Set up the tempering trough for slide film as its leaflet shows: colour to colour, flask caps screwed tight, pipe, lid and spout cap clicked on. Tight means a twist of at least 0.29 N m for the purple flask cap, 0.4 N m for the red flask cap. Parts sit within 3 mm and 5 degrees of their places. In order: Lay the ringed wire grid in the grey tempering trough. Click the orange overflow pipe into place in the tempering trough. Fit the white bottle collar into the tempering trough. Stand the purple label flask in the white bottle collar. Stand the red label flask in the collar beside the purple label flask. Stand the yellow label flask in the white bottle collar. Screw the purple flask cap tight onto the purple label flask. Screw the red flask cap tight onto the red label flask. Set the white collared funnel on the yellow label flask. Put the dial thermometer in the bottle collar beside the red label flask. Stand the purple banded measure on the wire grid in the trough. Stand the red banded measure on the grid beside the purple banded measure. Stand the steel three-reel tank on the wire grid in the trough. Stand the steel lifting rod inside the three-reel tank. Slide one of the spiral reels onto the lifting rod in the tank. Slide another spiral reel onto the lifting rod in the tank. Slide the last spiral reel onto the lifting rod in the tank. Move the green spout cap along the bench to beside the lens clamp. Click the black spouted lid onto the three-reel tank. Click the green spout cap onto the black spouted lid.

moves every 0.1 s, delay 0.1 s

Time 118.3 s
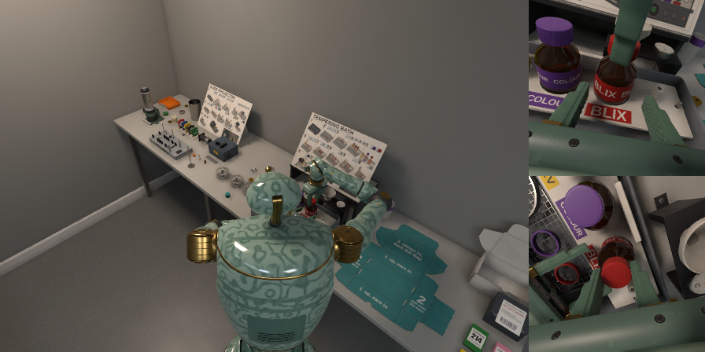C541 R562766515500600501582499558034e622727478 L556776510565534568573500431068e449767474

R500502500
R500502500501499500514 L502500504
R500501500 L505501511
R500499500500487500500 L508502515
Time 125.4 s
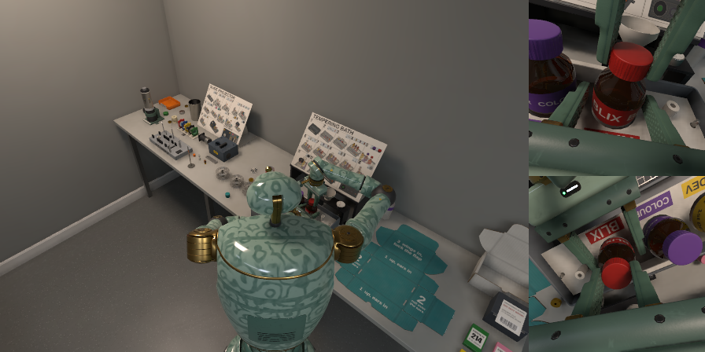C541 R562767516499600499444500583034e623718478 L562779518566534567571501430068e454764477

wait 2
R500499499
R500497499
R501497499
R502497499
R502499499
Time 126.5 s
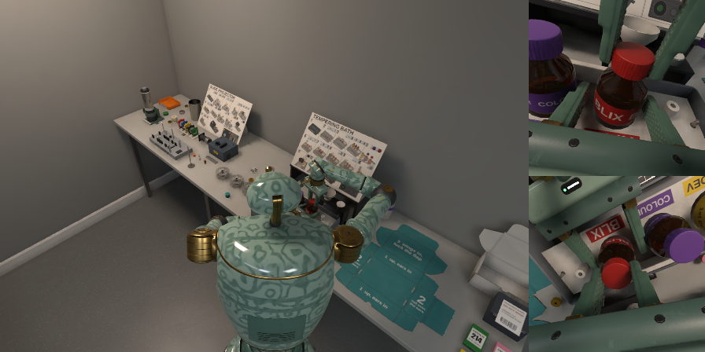C541 R562767516499600499444500583034e623718478 L562779518566534567571501430068e454764477

hold
hold
R500500499500500500518
hold
hold
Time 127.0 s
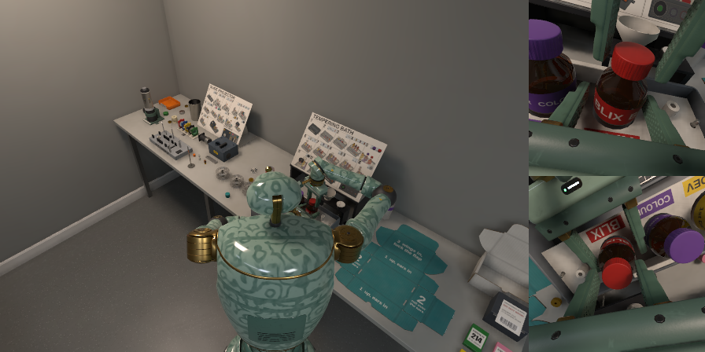C541 R562767515499600500444500583052e624718477 L562779518566534567571501430068e454764477

hold
R501491501 L495496495
R503478502 L487492487
R513473509500501500500 L482485483
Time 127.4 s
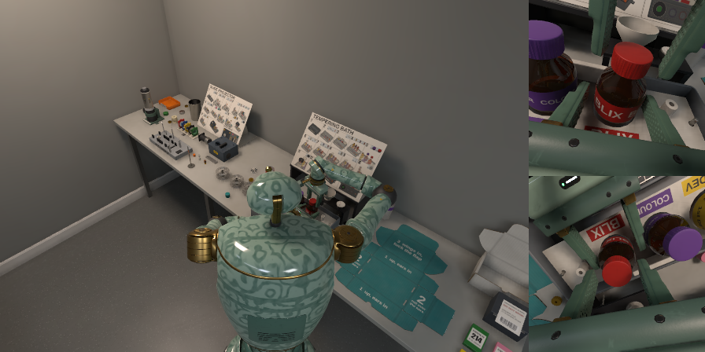C541 R563765516499600500444500583052e624717477 L561778517566534567571501430068e453764477

R529481522500504499500 L482476484
R539490530500506499500 L475474488496499503500
R539494529500506499500 L459477491488498507500
R531495523501504499500 L445482491482497509500
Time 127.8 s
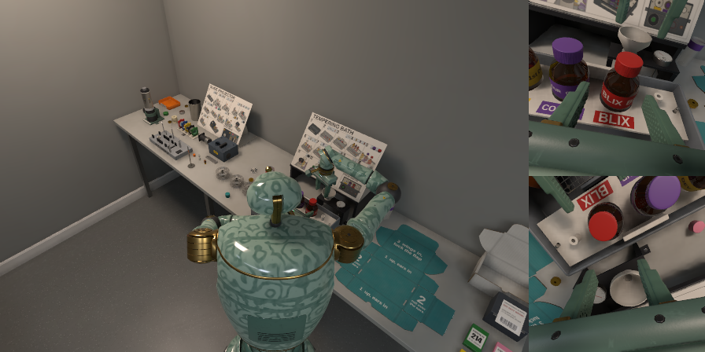C541 R575758525500600499449501586052e626712476 L551769510564538566572499431068e447763477

R522497517501503499500 L439485490481497510500
R513498511 L439487490481497511500
R506499505 L438487490481496512500
L437486490481496512500
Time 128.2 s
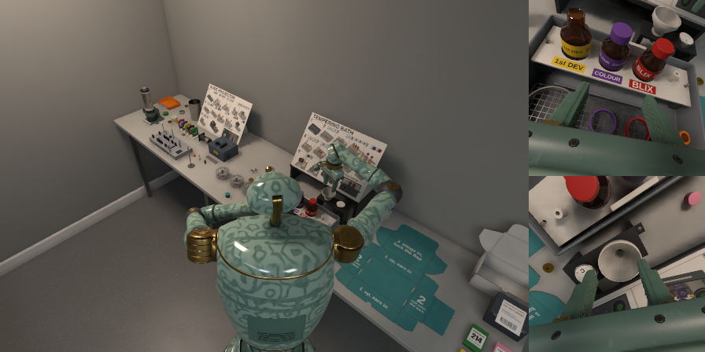C541 R583757532500600500452501588052e626710475 L526763506554563555576491435068e431754480

L437486489482495512500
L437485489482495512500
L438485489482495512500
L437484489482494513500
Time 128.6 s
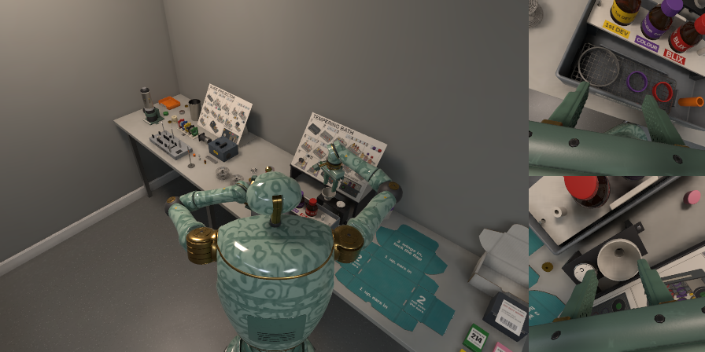C541 R583757532501600500452500588052e626710475 L500757502539583540581489443068e412737479

L437484489482494513500
L437484489483494513500
L436484489483494514500
L439484489484494514500
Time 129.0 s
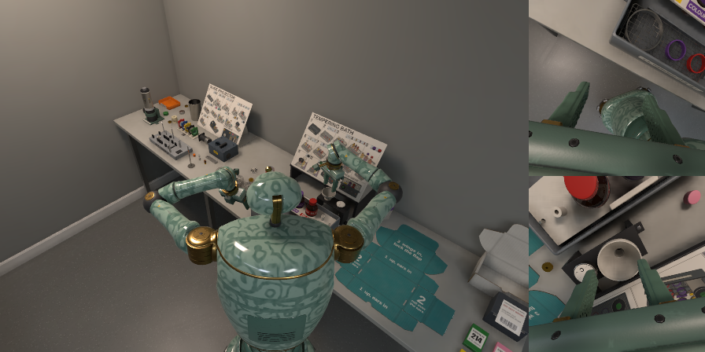C541 R583757532501600500452500588052e626710475 L475751497521595521588491453068e397720470

L444484490485494513500
L454486492488495510500
L465489494491496508500
L477493495494498506500
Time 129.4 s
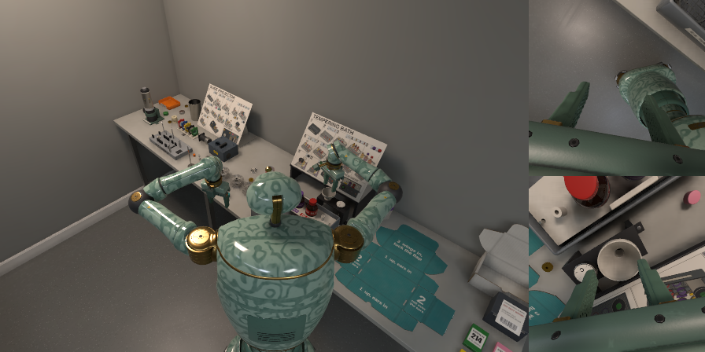C541 R583757532501600500452500588052e626710475 L453745493505600503592496460068e389710461

L489497498
L497499499
hold
hold
R500499499500500500536
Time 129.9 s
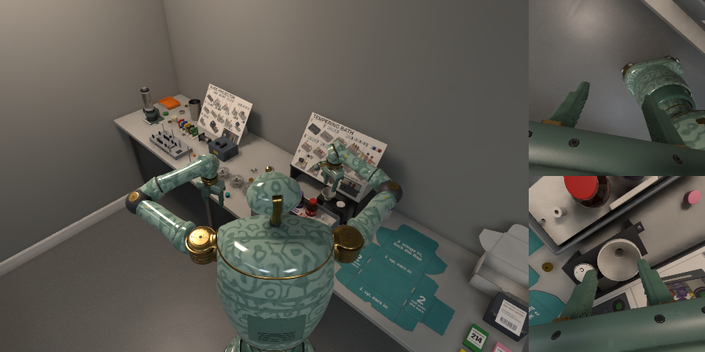C541 R583757532501600500452500588052e626710475 L449744493501600500592499462068e387708458

hold
hold
hold
R501505501
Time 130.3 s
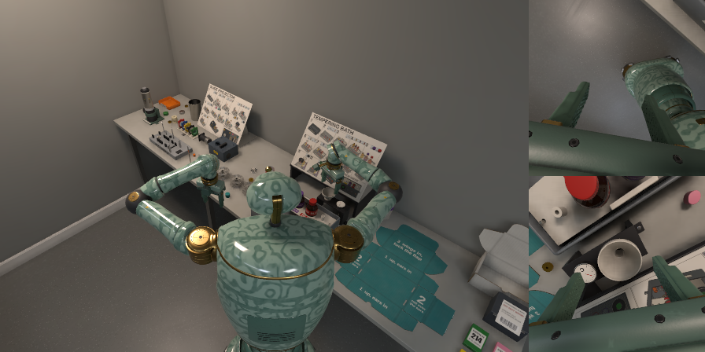C541 R583757532501600500452501588088e626710475 L449744493501600500592499462068e388708459

R502514503
R502521503
R502523502
R501521501500500500500
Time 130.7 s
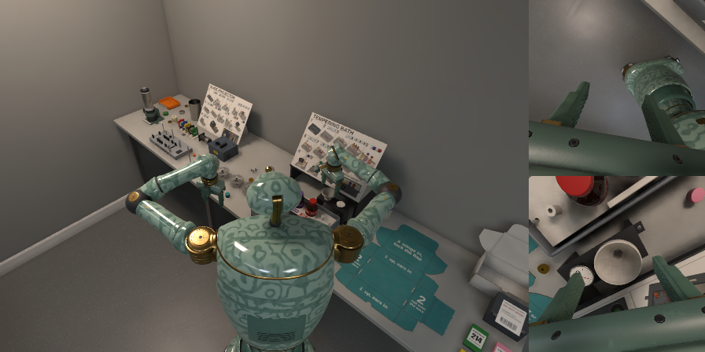C541 R584762532501600500452501588088e626713475 L449744493501600500592499462068e388708459

R501517501
R500510500
hold
R500500499
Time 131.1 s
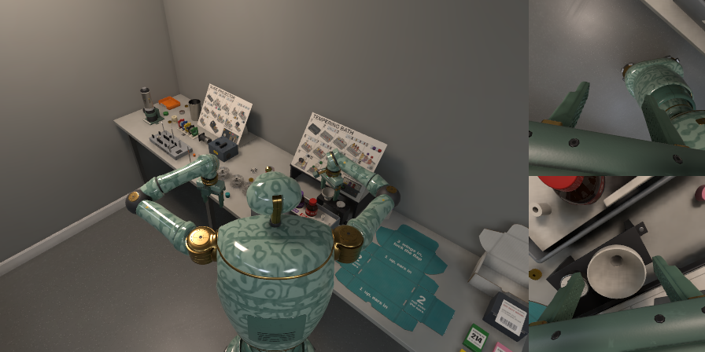C541 R584769533501600499452501588088e626716475 L449744493501600500592499462068e388708459

hold
hold
R500500500500500500476
hold
hold
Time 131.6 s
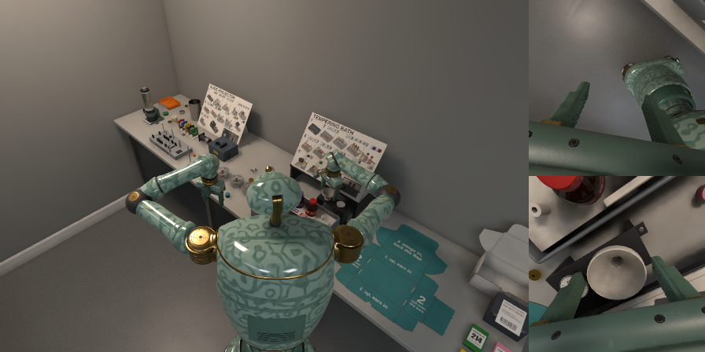C541 R584769533501600500452501588070e626717475 L449744493501600500592499462068e388708459

R500499499500500500497
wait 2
R500491499500500500496
R500476499500500500509
R494461500500498500490
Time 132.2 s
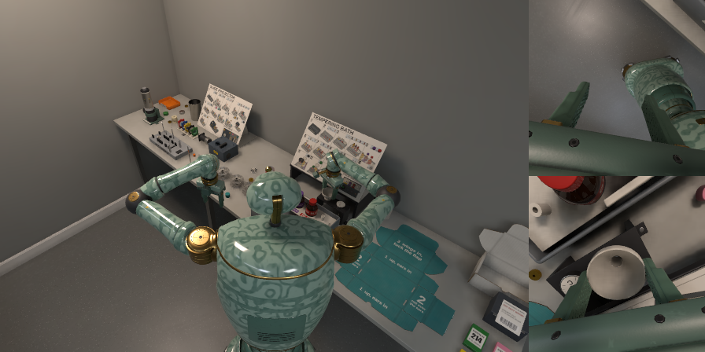C541 R584768533501600499452501588064e626716475 L449744493501600500592499462068e388708459

R483452500500495500500
R468456501500490500509
R453468502500484500490
R444479502500480500500
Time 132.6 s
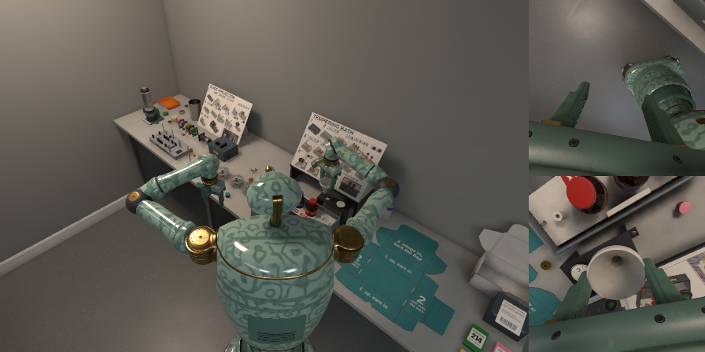C541 R577751533501600500446500584064e622707478 L449744492501600500592499462068e388708459

R441482502500480500500
R461488501500487500500
hold
hold
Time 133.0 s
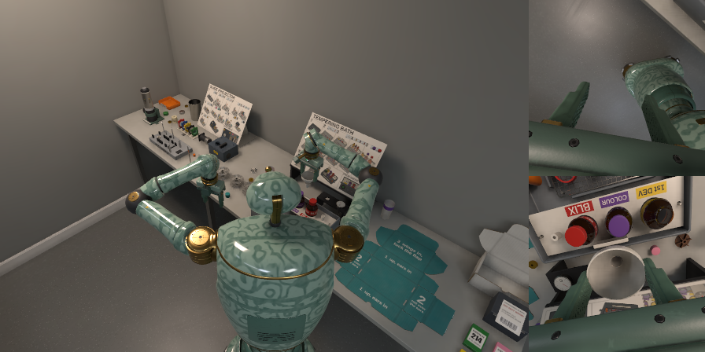C541 R556744534502600499427502568064e608701486 L449744493501600500592499462068e388708459

R501500499500500500500
hold
hold
hold
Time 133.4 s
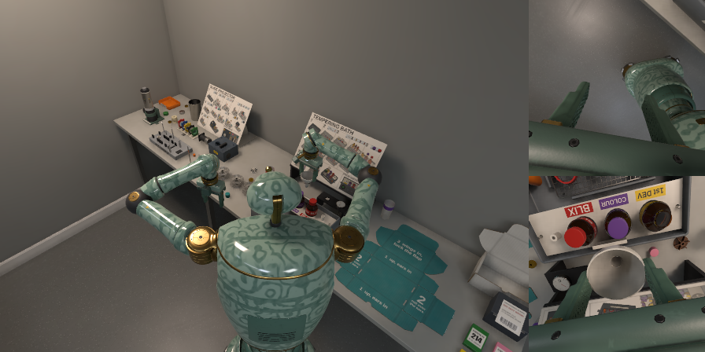C541 R556744534501600499426501567064e607701486 L449744493501600500592499462068e388708459

R501499500
hold
hold
hold
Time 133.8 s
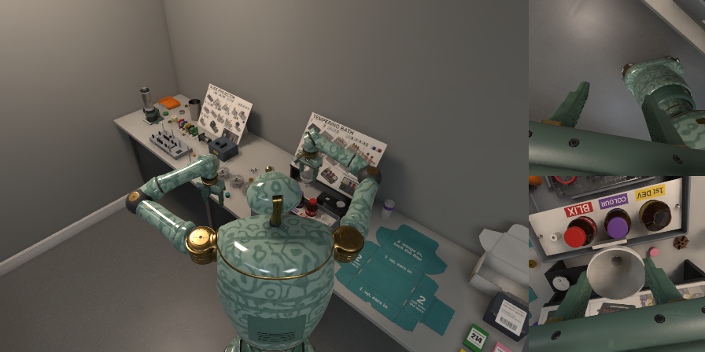C541 R556743534501600499426501567064e607700486 L449744493501600500592499462068e388708459

hold
R498500499
R488500500
R475501502
R463501504500501500500
R458502504
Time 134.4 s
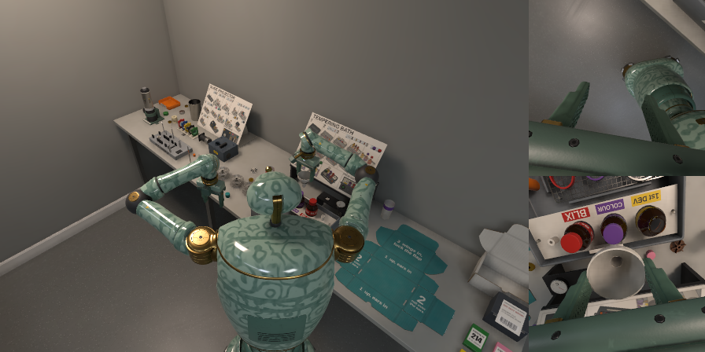C541 R551744535501600499426502567064e603701488 L449744493501600500592499462068e388708459

R459501504501501501500
R466501503
R475501502
R482501501
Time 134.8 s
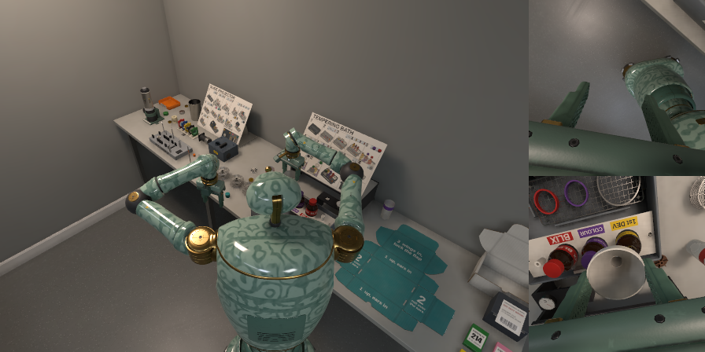C541 R534744537501600500427501568064e590701493 L449744493501600500592499462068e388708459

R490500501
hold
hold
hold
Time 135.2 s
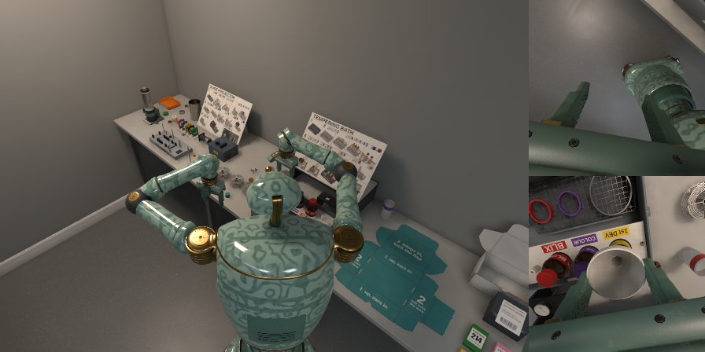C541 R529745537501600500427501568064e585701493 L449744493501600500592499462068e388708459

hold
R508502507
R514505514
R514509514
R508511509500501500500
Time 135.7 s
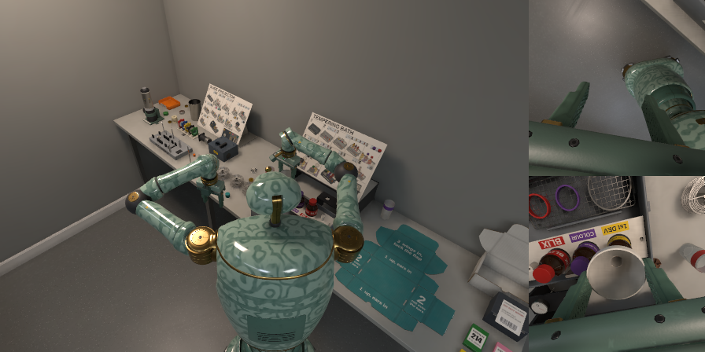C541 R532746540501600500427501568064e586701493 L449744492501600500592499462068e388708458

R503512504
R501513501500500500500
R501513499
R500513499
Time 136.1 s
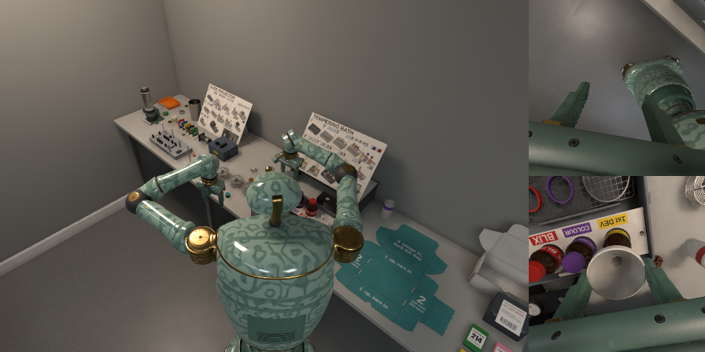C541 R534751543501600499428501569064e586704494 L449744493501600500592499462068e388708459

R500512500
R500510500
R500506499
hold
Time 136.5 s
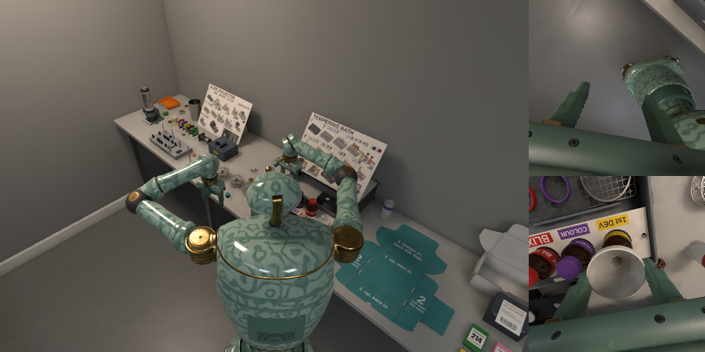C541 R534757543501600499427501569064e587708494 L449744493501600500592499462068e388708459

R500501499
hold
R500500500500500500500
hold
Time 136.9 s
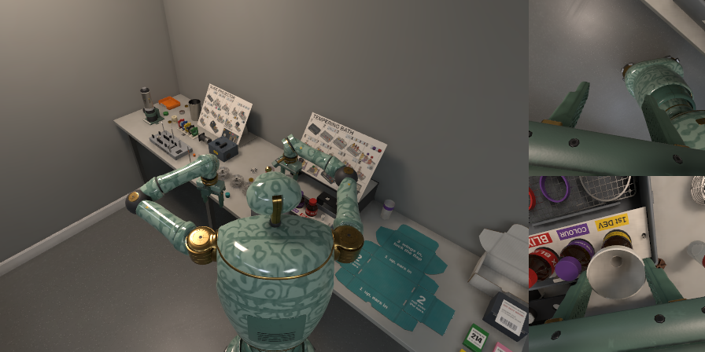C541 R534757543501600500427501569064e587708494 L449744493501600500592499462068e388708459

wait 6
R500499500500500500517
hold
hold
R500500499
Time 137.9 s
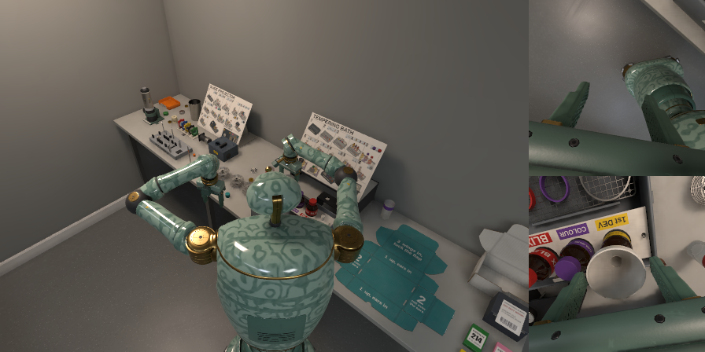C541 R534757543501600500427501569081e587708494 L449744493501600500592499462068e388708459

hold
R501491499
R502477498
R513473494500503500500
R531478487500507500500
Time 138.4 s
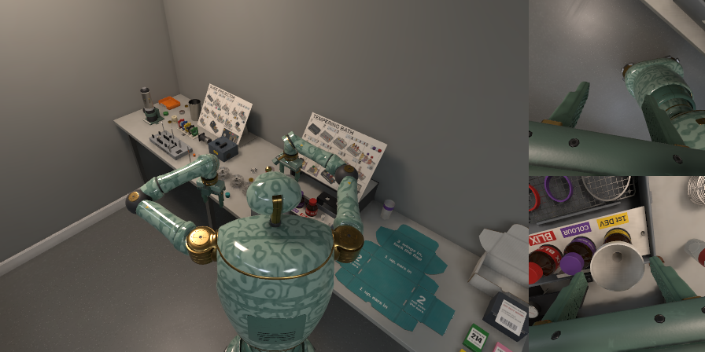C541 R535751543501600500428501569081e587705494 L449744493501600500592499462068e388708459

R547491483500510500500
R553503481500511500500
R554511480499512500500
R554513480499512500500
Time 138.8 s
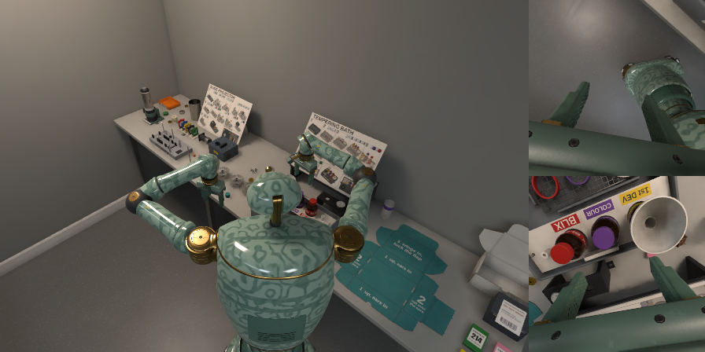C541 R554749536501600500438500579081e604703489 L449744493501600500592499462068e388708459

R555513480499512500500
R555513480499512500500
R555514479499513500500
R553514480499513500500
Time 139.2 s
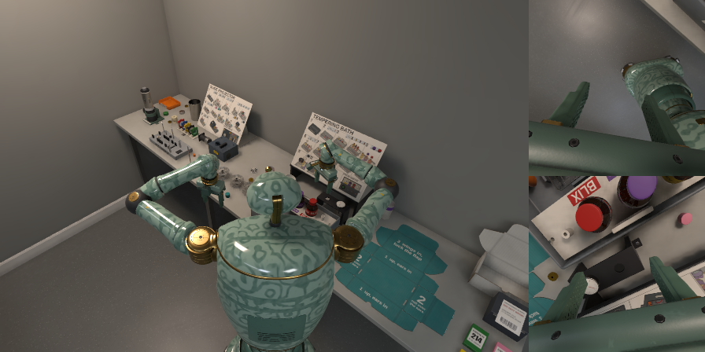C541 R576754528500600499453500588081e623708477 L449744493501600500592499462068e387708458

R547515482500511500500
R539516485500509499500
R527517490500507499500
R515516495
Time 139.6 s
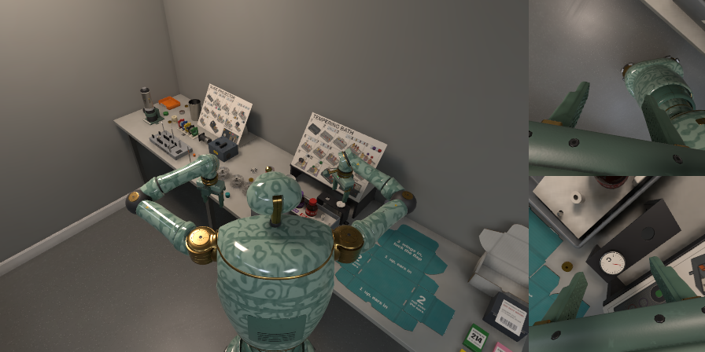C541 R595761521500600500467500594081e636712464 L449744492501600500592499462068e387708458

R507511498
R502505499
R500500499500500500500
hold
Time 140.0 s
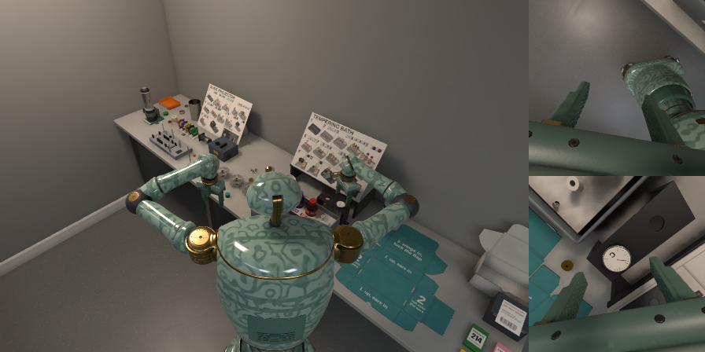C541 R597765520500600499469501595081e638714461 L449744493501600500592499462068e388708458

R500499500500500500481
R500505500
R500514500
R500520499
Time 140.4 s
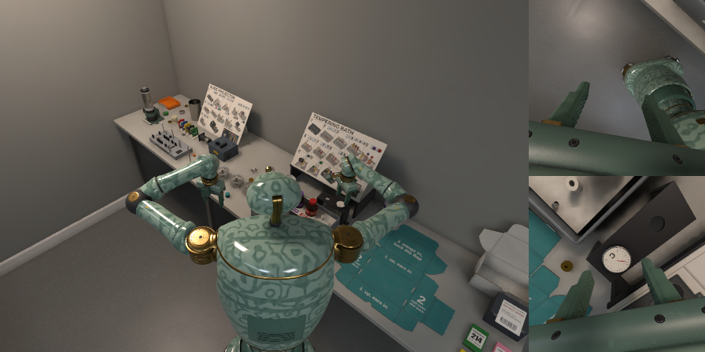C541 R597766520500600499469501595062e638715461 L449744493501600500592499462068e388708459

R500521500
R500518500
R500513499
R500508499
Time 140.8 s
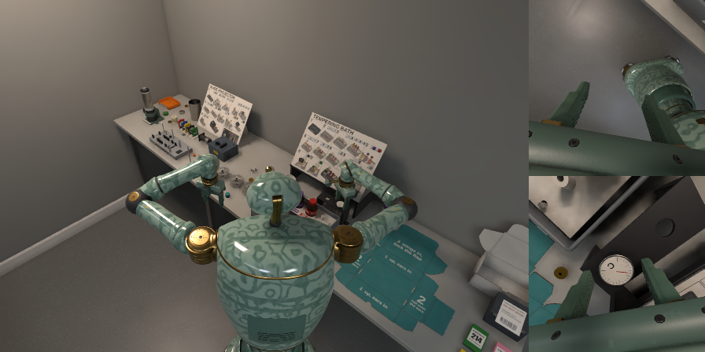C541 R597775520500600499469501595062e638718461 L449744493501600500592499462068e388708459

hold
hold
R500500500500500500478
hold
